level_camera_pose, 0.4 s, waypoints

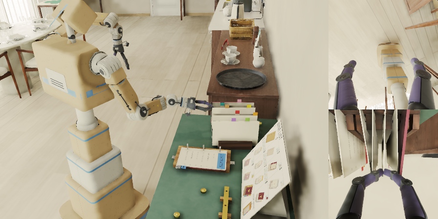R 226 856 1554, 98 21 -5, 7 -7 99, 0, tips 0 -6 145, 0 6 146. L -332 703 1915, 0 100 0, 74 0 -68, 126, tips 0 75 146, 0 -74 147. Base. Camera 1007, -3 48 88, 100 6 0
R557714638598521495507493599000t500500500i500500500 L417676729500600500574500432126t500500500i500500500 B500500500

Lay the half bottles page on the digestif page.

R557699638598517495507493600000t500522486i500466476
